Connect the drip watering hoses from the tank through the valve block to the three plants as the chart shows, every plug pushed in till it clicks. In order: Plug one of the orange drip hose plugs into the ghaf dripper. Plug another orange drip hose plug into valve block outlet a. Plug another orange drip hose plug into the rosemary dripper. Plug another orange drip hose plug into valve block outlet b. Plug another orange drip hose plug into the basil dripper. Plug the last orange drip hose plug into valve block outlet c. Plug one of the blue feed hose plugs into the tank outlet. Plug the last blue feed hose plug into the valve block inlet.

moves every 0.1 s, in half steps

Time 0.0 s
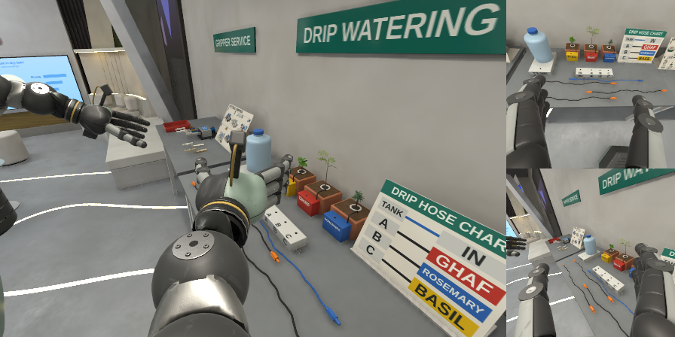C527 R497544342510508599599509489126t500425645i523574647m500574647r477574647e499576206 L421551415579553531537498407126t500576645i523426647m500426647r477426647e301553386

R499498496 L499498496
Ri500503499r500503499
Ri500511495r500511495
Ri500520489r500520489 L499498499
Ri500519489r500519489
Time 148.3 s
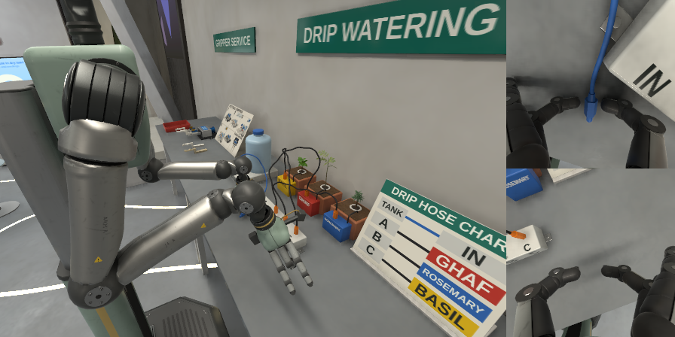C527 R525626369545589507516500401028t500477629i523603629m500522631r477601631e423599331 L489661460498600497586500448027t500523629i523398629m500478630r477398629e400603459

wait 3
L500500500
L500502500
Lt500496500m500503500
L497502500m500504500
Lt500496500m500504500
Lt500497500m500504500
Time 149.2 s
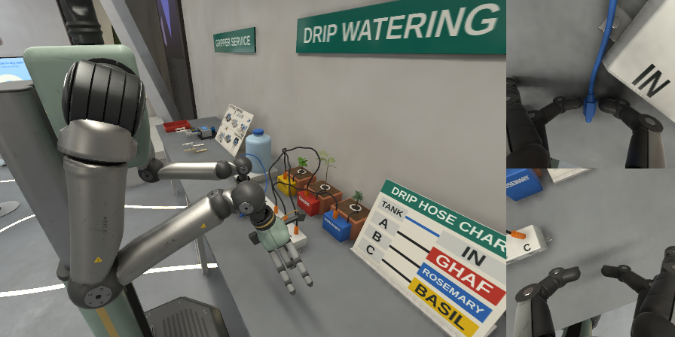C527 R525626369545589507516500401028t500477629i523603629m500522631r477601631e423599331 L489661460498600497586500448020t500520629i523398629m500482630r477398629e400603458

Lm500504501
Lt500497501m500504501
Lt500497500m500504500
L497504500t500499500m500500501
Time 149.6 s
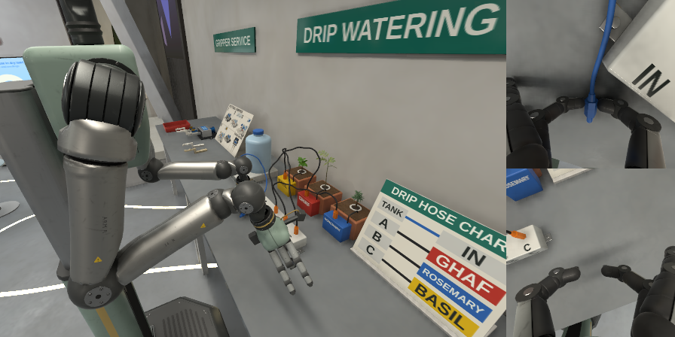C527 R525626369545589507516500401028t500477629i523603629m500522631r477601631e423599331 L489661460498600497586500448015t500518629i523398629m500485630r477398629e400603458

Lt500496498i500502502m500508496r500501501
L497502500t500492495i500506505m500515491r500504504
Lt500488493m500520487r500507506
Li500506505m500517490r500507506
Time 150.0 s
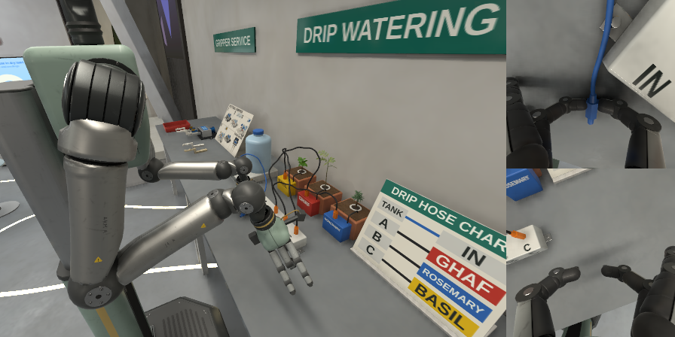C527 R525626369545589507516500401028t500477629i523603629m500522631r477601631e423599331 L489661460498600498586501448010t500517628i523399631m500489627r477401632e400603459

Lt500487492i500506505m500516492r500507505
L497502500499500499500t500486492i500506505m500516493r500508506
Li500506505
Li500506505
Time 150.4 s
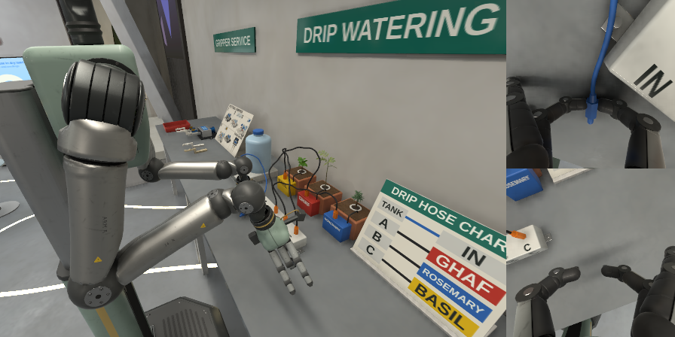C527 R525626369545589507516500401028t500477629i523603629m500522631r477601631e423599331 L489661460497600498586502448010t500516629i523401632m500489628r477403634e400603459

hold
Li500507506
L499498501500500500500i500509506
L500486500499500499500
L503468500497500494500t500487491r500507505
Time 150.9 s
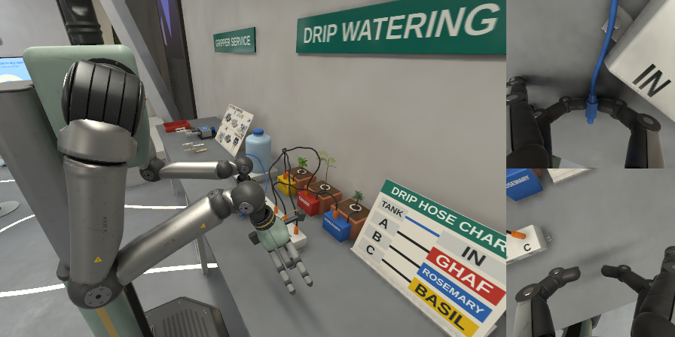C527 R525626369545589507516500401028t500477629i523603629m500522631r477601631e423599331 L489660461496600498585503448010t500516629i523407637m500489628r477407637e401603460

L506442503498506484500i500507504r500507504
L510420507501514470500i500507504r500506504
L511420508505520457500i500507504r500505503
L517430511508526449500i500507504r500504502
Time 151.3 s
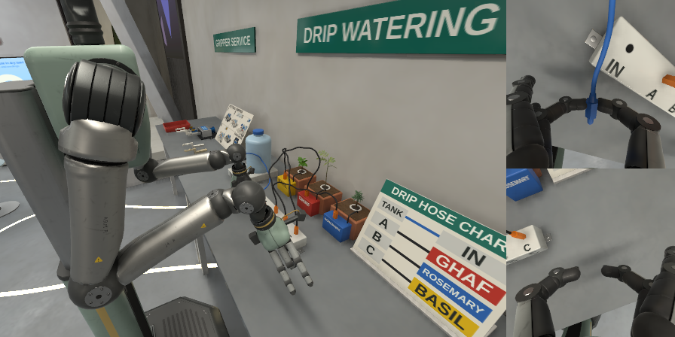C527 R525626369545589507516500401028t500477629i523603629m500522631r477601631e423599331 L492645462516599498579486440010t500516629i523415641m500489628r477414642e394603459

L519448512513528449500i500507503r500502501
L521460512519526449500i500506503m500516492r500502501
L523470511525526449500r500502501
L523476511530524449500e432488582
